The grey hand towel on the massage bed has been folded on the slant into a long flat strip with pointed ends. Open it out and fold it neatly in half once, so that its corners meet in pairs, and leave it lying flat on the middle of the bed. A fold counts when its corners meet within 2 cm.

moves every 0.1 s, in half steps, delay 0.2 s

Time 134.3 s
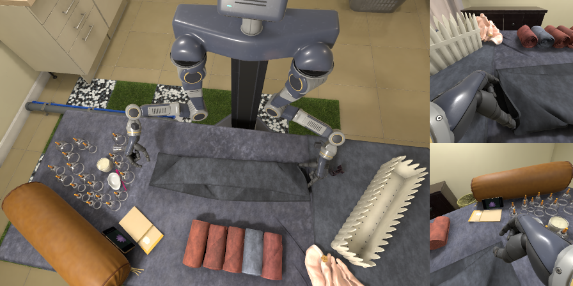C566 R399743337548571448423506437017t515524624i515569625m506544574r490540566l478539560e461739402 L591778327443582492483497599068t515510624i515398625m507457575r490460566l478461560e557736402

hold
L502498496505510503500
L503494493514518504500t500499500
L503494488518516504500
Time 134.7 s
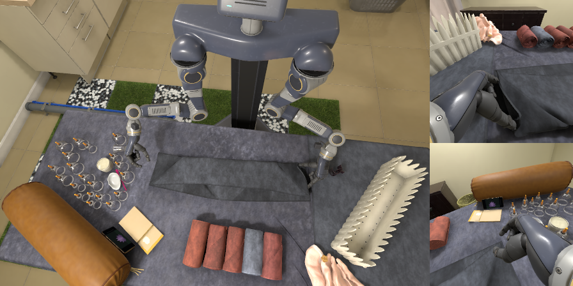C566 R399743337548571448423506437017t515524624i515569625m506544574r490540566l478539560e461739402 L591778326443582493483497599070t515511623i515396624m507457575r490460566l478461560e557736402

L501494487520512505500t500496501i500501500
L497494488520504505500t500498501i500502501
L494494489519494502500t500496501i500503501
L494494489515490500500t500494501i500502500m500500499r500500499l501500499
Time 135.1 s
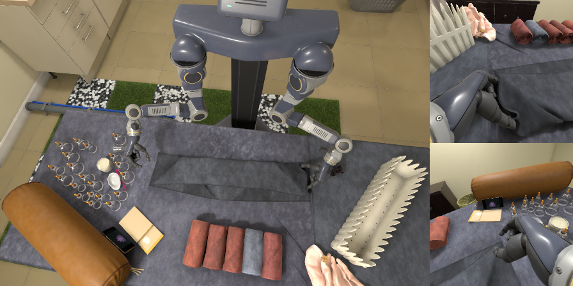C566 R399743337548571449423506437017t515524624i515569625m506544574r490540566l478539560e461739402 L591776324440580509495485599068t515510623i515397625m507457575r490460566l478461560e563738393

L494496489513488501500t500490502i500507502m500500497r500500498l501500498
L495498491513486501500t500487502i500511503r500500497l501500497
L495498491513486501500t500489501i500510502m500500497r500500497
L495500491511486501500i500507501m500500497r500500497l501500497
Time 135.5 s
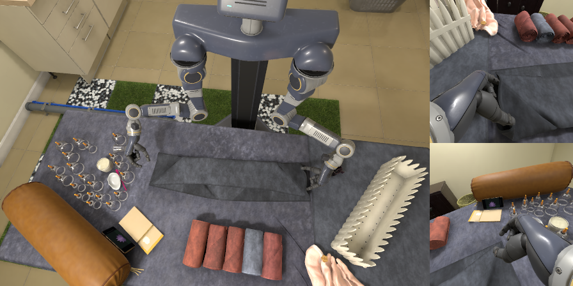C566 R399743337548571448423506437017t515524624i515569625m506544574r490540566l478539560e461739402 L590775322438577515489472596059t515503625i515402626m507457574r490460565l479461559e565739391

L497500492511488501500t500508498i500493498m500500503r500500503l500500502
L497500492508488502500t500506498i500493497
L499502493508488502500i500499498
L499502493508490502500t500498499i500501499
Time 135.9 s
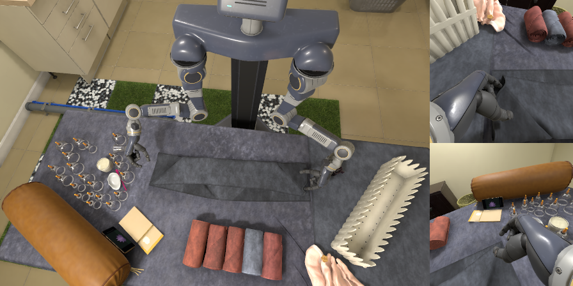C566 R399743337548571448423506437017t515524624i515569625m506544574r490540566l478539560e461739402 L589774320436575516480464591045t515494626i515410628m507457571r491460563l479461556e565739391

L499502493506492501500t500496500i500505500
L499502493505492503500t500495500i500505500
L501504494505490503500t500495500i500505500
L501504494504490502500t500495500i500505500
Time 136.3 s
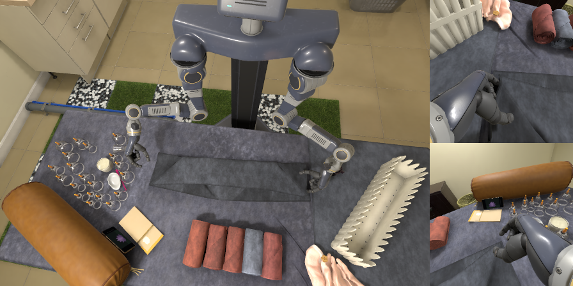C566 R399743337548571448423506437017t515524624i515569625m506544574r490540566l478539560e461739402 L588774318434574515473458587049t515497624i515408625m507457575r490460566l479461559e566739390

L501504494504490502500t500498500i500502500
L498504495504488502500t500494500i500507500m500500498r500500498l500500499
L498504495502486501500t500496500i500505500m499500500r499500500l500500501
L500504496501486503500t500496500i500505500
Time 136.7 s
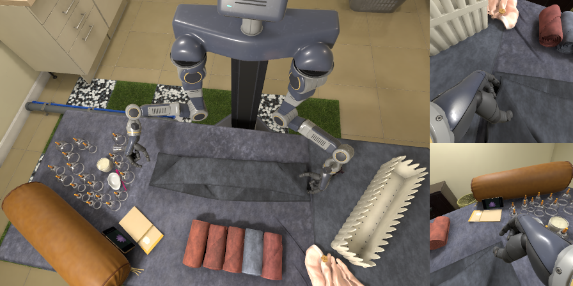C566 R399743337548571448423506437017t515524624i515569625m506544574r490540566l478539560e461739402 L588774316432572513467455583041t515491624i515415625m507457575r490460566l479461559e566739390

L502502496499484502500t500497500i500505500m500500501r500500501l500500501
L501504498499482502500t500497500
L499504497499482502500t500497500i500505500
L499506497495480502500t500496500i500504500
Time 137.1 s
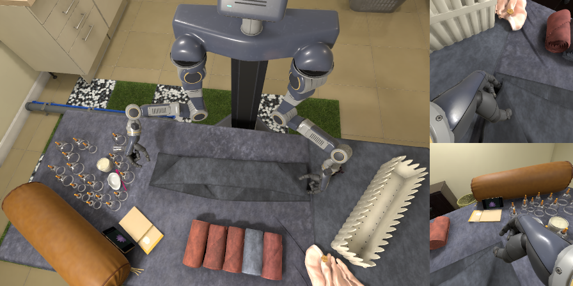C566 R399743337548571448423506437017t515524624i515569625m506544574r490540566l478539560e461739402 L588775315430571506459454578033t515487624i515421625m506457574r490460566l479461560e565738392

L499506497493478501500t500496500i500505500
L499504497493476501500t500496500
L498504499493476501500t500496500i500504500
L499506502491476500500t500496500
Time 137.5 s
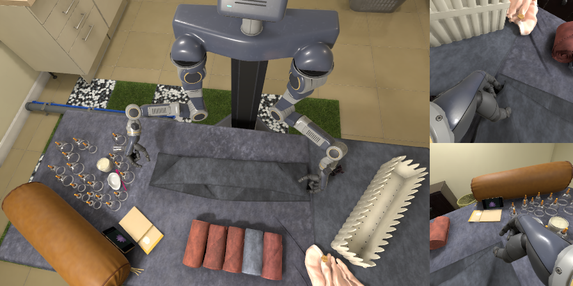C566 R399743337548571448423506437017t515524624i515569625m506544574r490540566l478539560e461739402 L587775313429570491446455572025t515482624i515427625m506457574r490460566l479461560e562737399

L499506502490478498500t500496500
Li500503500
L500502500498496499500t501494499i501508499m500500498r500500498l500500498
Lt500498500i500502500m500500499r500500499l500500499
